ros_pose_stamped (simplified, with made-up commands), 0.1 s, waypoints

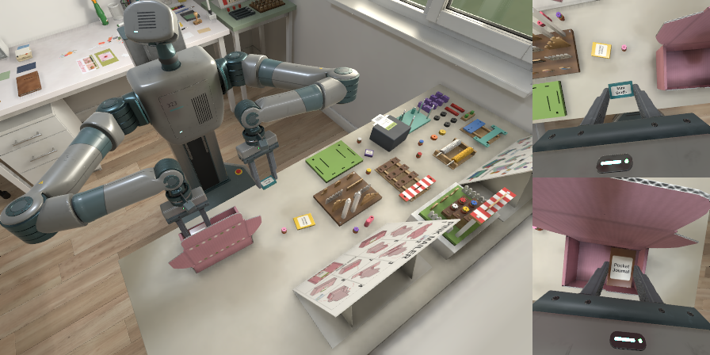R 536 -183 109, 26 -2 -96, -5 -100 0, 57. L 493 100 148, 27 1 -96, 1 -100 0, 55. Base. Camera 1015 -170 941, -53 28 -80, 53 85 -6
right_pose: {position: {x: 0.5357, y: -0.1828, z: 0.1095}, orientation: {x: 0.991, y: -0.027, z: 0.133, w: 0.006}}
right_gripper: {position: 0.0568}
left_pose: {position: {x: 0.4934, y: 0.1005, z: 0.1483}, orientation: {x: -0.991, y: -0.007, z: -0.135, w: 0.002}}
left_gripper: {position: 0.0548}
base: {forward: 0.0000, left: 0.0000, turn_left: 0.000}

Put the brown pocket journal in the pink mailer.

right_pose: {position: {x: 0.5358, y: -0.1829, z: 0.1100}, orientation: {x: 0.991, y: -0.027, z: 0.134, w: 0.006}}
right_gripper: {position: 0.0456}
left_pose: {position: {x: 0.4732, y: 0.0968, z: 0.1473}, orientation: {x: -0.991, y: 0.023, z: -0.129, w: -0.003}}
left_gripper: {position: 0.0444}
base: {forward: -0.0002, left: -0.0002, turn_left: 0.000}
